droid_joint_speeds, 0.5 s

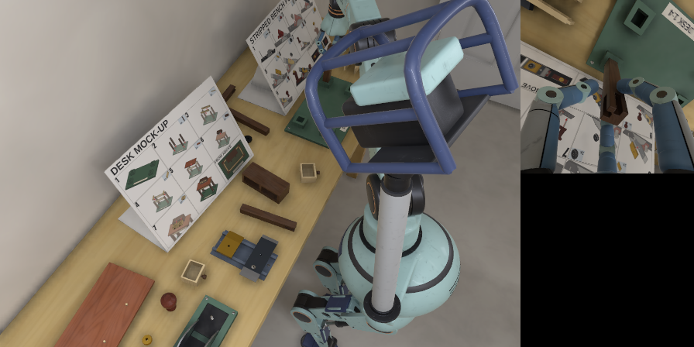R joints 56 39 60 8 75 -148, 343 -511 153, 0 -1 -100, -1 100 -1, 27, tips 0 -21 147, 19 11 147, -18 10 147. Torso joints 226. Base. Camera -40 721 1167, 28 -52 -80, -88 -48 1

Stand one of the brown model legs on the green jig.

[0.00, 0.00, 0.00, 0.00, 0.00, 0.00, 0.87, 0.000, 0.016, 0.000, 0.001, 0.002, 0.000, 0.000, 0.001, -0.001, 0.000, 0.000, 0.000, 0.000]
